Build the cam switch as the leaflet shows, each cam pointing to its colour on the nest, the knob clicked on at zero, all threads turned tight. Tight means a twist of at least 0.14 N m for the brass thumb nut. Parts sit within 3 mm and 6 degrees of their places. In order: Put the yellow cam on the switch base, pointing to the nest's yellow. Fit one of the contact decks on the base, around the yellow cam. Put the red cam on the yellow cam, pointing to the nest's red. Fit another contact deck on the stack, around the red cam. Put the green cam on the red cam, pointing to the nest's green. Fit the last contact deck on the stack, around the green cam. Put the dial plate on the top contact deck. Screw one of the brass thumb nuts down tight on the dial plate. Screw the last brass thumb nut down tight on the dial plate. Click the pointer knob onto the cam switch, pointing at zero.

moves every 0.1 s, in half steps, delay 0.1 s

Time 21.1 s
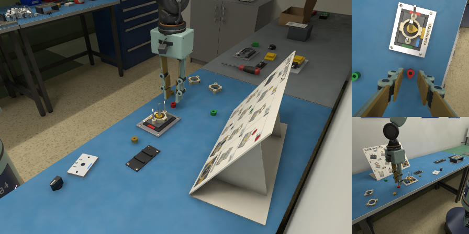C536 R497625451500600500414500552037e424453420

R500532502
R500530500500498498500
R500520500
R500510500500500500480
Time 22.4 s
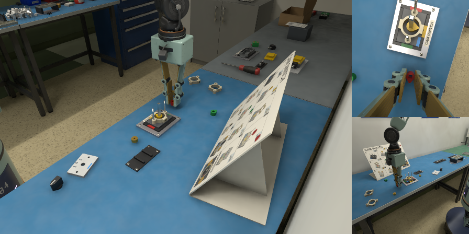C536 R497629451500600500414500550020e426456421

R493418484500448500500
R491424478500434500500
R491442476500426502500
R491460476500422502500
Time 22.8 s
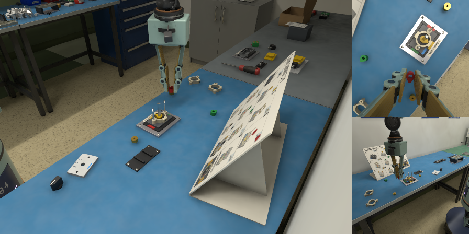C536 R496612447501600501401501510020e416447416

R491478476498422502500
R489492477498424502500
R491500478500422502500
R491502476500422500500
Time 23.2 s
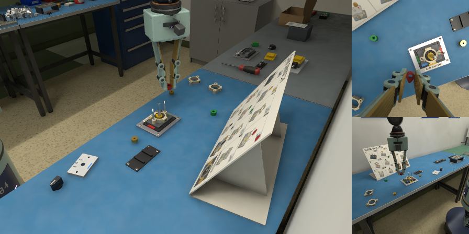C536 R493608442500600501412500452020e412444411

R491502476498424500500
R489500477498424502500
R489502477498424502500
R489502475498422500500
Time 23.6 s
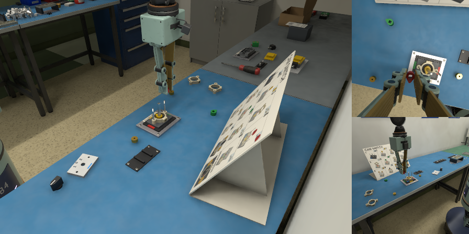C536 R491608437500600500454500411020e410443409

R491502478500422500500
R491500476500424502500
R491500476498424502500
R489500477498422500500
